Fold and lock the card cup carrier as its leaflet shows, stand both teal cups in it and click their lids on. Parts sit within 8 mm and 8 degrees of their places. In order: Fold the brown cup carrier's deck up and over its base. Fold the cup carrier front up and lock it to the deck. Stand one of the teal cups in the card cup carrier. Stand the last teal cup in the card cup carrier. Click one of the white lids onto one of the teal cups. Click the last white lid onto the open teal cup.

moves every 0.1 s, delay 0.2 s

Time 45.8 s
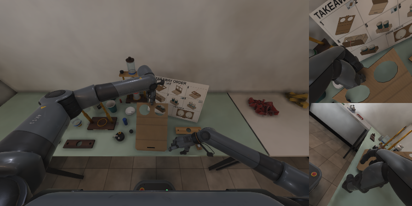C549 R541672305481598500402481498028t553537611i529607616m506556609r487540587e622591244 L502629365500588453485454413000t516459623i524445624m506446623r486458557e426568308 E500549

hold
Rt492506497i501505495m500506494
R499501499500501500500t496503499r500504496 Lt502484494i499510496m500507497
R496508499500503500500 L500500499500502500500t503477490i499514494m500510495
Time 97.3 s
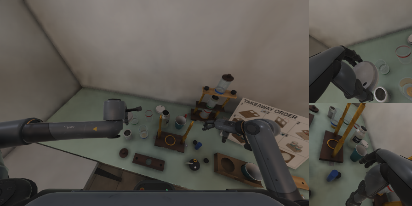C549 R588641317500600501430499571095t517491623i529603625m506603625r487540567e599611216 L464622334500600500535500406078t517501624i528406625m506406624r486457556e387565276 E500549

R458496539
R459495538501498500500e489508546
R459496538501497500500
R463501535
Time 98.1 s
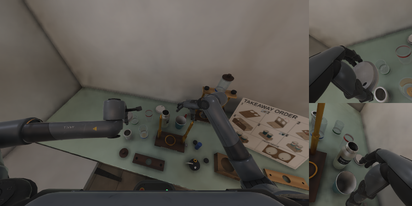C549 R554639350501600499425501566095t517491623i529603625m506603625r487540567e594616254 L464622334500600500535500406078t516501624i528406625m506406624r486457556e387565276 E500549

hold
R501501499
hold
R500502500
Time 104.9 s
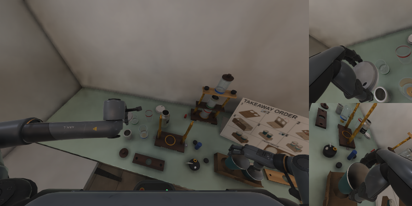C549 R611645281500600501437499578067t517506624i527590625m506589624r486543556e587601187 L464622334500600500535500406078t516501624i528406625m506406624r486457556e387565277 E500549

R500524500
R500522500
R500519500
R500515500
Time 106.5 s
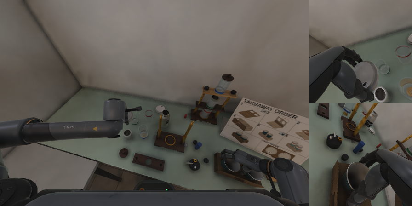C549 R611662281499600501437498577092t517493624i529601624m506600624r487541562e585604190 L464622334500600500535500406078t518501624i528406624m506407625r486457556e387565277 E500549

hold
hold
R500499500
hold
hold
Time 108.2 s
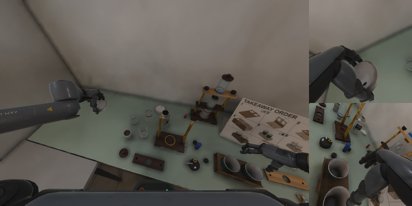C549 R628639281498600501437498578092t517493624i529601624m506601624r487540567e596600193 L424611346500600499507499400078t517501624i528406625m506406625r486457556e378535249 E500549

L449491477500509500500
L452492473500508500500t499491500i500505500m499504499e516474471
L452493470499507500500e515481473
L452493468499507500500e511489475
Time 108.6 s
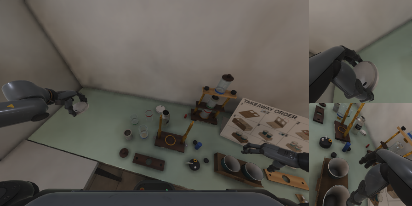C549 R629639281499600501437498578092t517493624i529601624m506601624r487540567e597600194 L401607337500600501493501400078t517501624i528406625m506406625r486457556e384520235 E500549

L453494467499507500500e507498476
L455495468499508500500
L458495469499508500500
L466495475499507500500t502491501i500505501m499504500
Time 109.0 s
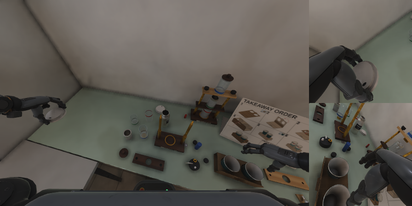C549 R629639281499600501437498578092t517493624i529601624m506601624r487540567e597599193 L380604324500600501484501401078t516501623i528406624m506406624r486457556e389514223 E500549

L474497481499505500500
L486499490
hold
L500500500
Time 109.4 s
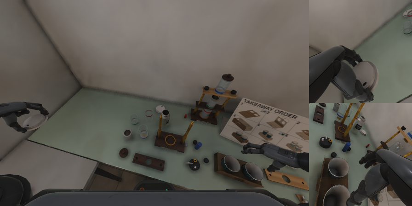C549 R629639282499600501437498578092t517493624i529601624m506601624r487540567e597600194 L367602314500600501475501403078t517501623i528406625m506406624r486457556e390518216 E500549

hold
B500500499
B497500492
Lt500490501i501505500m499504500 B493500478
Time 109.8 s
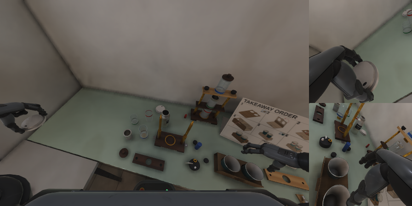C549 R629639281499600501437498578092t517493624i529601624m506601624r487540567e597600193 L366602314500600500475500403078t517501623i528406625m506406624r486457556e390518216 E500549

R501499498 L501499500 B488500460
B483501445
L502499499500501500500 B479501436
R501500498 L502500499 B477501431
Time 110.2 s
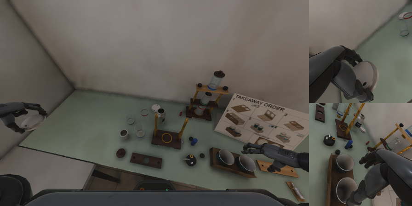C549 R629639281499600501437499577092t517493624i529601624m506601624r487540567e598599196 L367602314500600500475500403078t517501623i528406624m506406624r486457556e390518214 E500549

L500500500 B477502429
R499500499 B478502430
B480501436
B482501447
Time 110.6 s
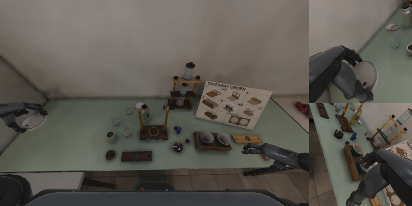C549 R629639281499600501437498578092t517493624i529601624m506601624r487540567e597599197 L367602314500600500474500403078t517501623i528406624m506406624r486457556e389518215 E500549

B486501459
R499500501 L499500499 B491501473
R499500502 B496500489
R499500503 L498501500500499500500 B500500494
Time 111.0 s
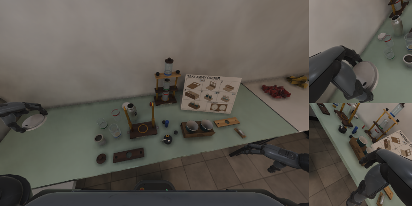C549 R629639281499600502437498578092t517493624i529601624m506601624r487540567e597600195 L367602314500600500474500403078t517501623i528406624m506406624r486457556e389518216 E500549

R499500503 B501500487
B500500473
R501500499 L502499501 B500500460
B500500450
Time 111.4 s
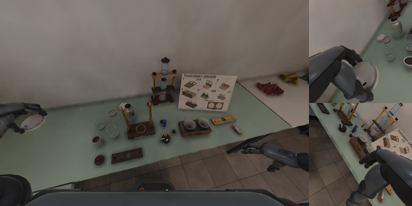C549 R629639281499600501437498578092t517493624i529601624m506601624r487540567e597600194 L366602314500600500475500403078t517501623i528406624m506406624r486457556e390518215 E500549

L502499501500501500500 B500500442
R501500500 B500500436
R500500500 B500500430
B500500425
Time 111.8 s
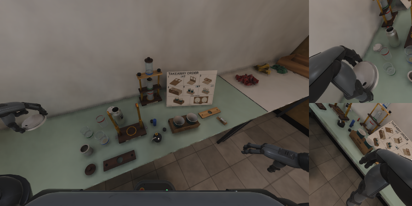C549 R629639281499600501437498577092t517493624i529601624m506601624r487540567e597599196 L367602314500600500474500403078t517501623i528406624m506406624r486457556e390518214 E500549

R500500499 L501500500 B500500420
R501500499 Lt500491501i501505501m499504500 B500500419
B500500419
B500500422
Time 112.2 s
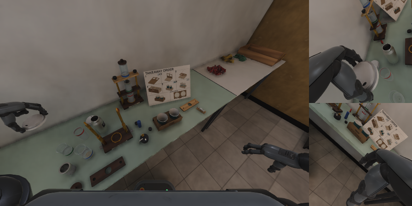C549 R629639281499600501437498578092t517493624i529601624m506601624r487540567e597599196 L367602314500600500474500403078t517501623i528406624m506406624r486457556e390518213 E500549

B500500425
B500500430
B500500435
B500500444
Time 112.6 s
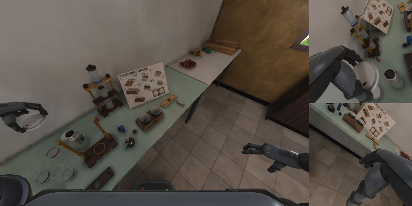C549 R629639281499600501437498578092t517493624i529601624m506601624r487540567e597599196 L367602314500600500474500403078t516501623i528406624m506406624r486457556e390518213 E500549

L499500499 B500500453
B500500463
R499500501 B500500473
L499500499 B500500484
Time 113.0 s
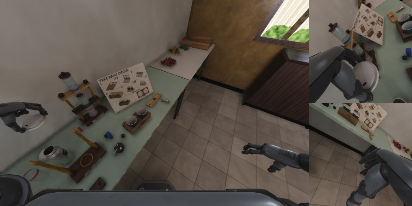C549 R629639281499600501437498578092t517493624i529601624m506601624r487540567e597599194 L367602314500600500474500403078t516501623i528406624m506406624r486457556e389518215 E500549

R499500501 L499500498
hold
hold
hold
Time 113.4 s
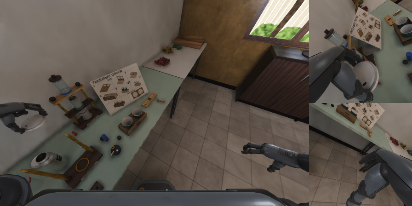C549 R629639281499600501437498578092t517493624i529601624m506601624r487540567e597600193 L366602314500600500474500403078t516501623i528406624m506406624r486457556e389518216 E500549

hold
L500499501500499500500
hold
L500500500500500500500
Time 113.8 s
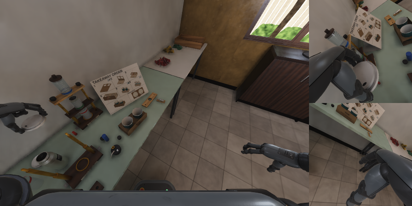C549 R629639281499600501437498578092t517493624i529601624m506601624r487540567e597600193 L366602314500600500474500403078t516501623i528406624m506406624r486457556e390518216 E500549

hold
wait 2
Le499504497
hold
L500500500e498508495
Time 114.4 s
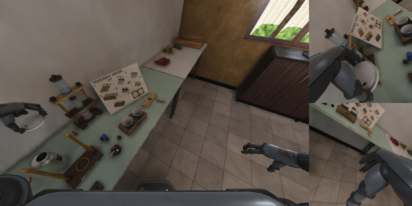C549 R629639281499600501437498578092t517493624i529601624m506601624r487540567e597600193 L366602314500600500475500403078t516501623i528406624m506406624r486457556e390518216 E500549

L503504502500497500500e499505497
L506508505500492500500
L510514507500488501500t502490501i500505501m499504500
L513517510500485501500
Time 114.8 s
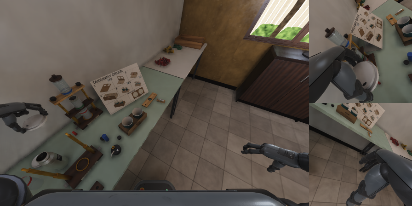C549 R629639281499600501437498578092t517493624i529601624m506601624r487540567e597600193 L367603315500600500478500402078t516501623i528406624m506406624r486457556e389521215 E500549

L512516510501485501500
L510513509501488500500
L507510507501490501500
L510510506501491500500
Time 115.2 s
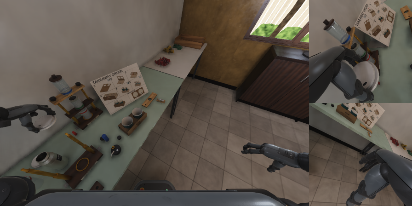C549 R628639281499600501437498578092t517493624i529601624m506601624r487540567e596600193 L371610318499600500499500400078t517501623i528406625m506406624r486457556e390515219 E500549

L517511506501491499500e496503506
L518511507501491499500t499490501i501506500m499504500
L516510508501491499500
L519511510501490500500
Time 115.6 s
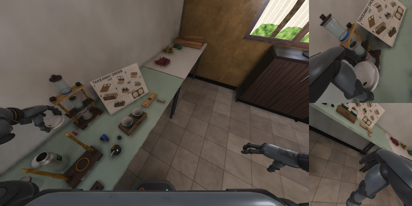C549 R629639281499600501437498578092t517493624i529601624m506601624r487540567e597600193 L377615321499600500512500401078t517501623i528406625m506406624r486457556e390513225 E500549

L530515513501487500500
L542517517501484500500
L548517519501484500500
L550516519501485500500t502490501i501505501m499504500
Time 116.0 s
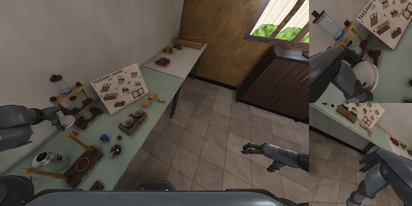C549 R629639281499600501437498578092t517493624i529601624m506601624r487540567e597600194 L388621326500600501529501404078t516501623i528406624m506406624r486457556e385522226 E500549

L551515519500486500500
L550514518500487500500
L551514517500488500500
L551513516501489500500
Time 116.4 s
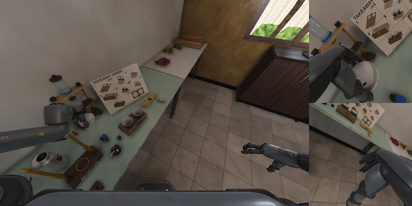C549 R629639281499600501437498578092t517493624i529601624m506601624r487540567e597600193 L410627334499600501549501413078t517501623i528406625m506406624r486457556e379531243 E500549

L551512516501489501500
L551513517500489501500
L551513517500489500500
L547514515500490500500
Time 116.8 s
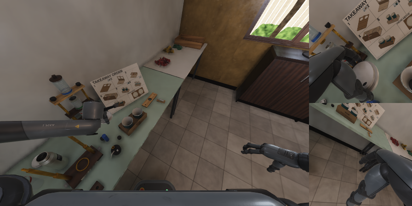C549 R629639281499600501437498578092t517493624i529601624m506601624r487540567e597600193 L432633341499600502564502423078t517501623i528406625m506406624r486457556e381545266 E500549

L537516511500492500500
L525520507500495500500e522519525
L512523503
L503521501
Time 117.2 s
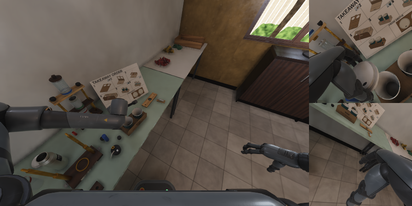C549 R628639281499600501437498578092t517493624i529601624m506601624r487540567e596600193 L450640346498600501574502432078t517501623i528406625m506406624r486457556e393558286 E500549

L499513499
hold
hold
hold
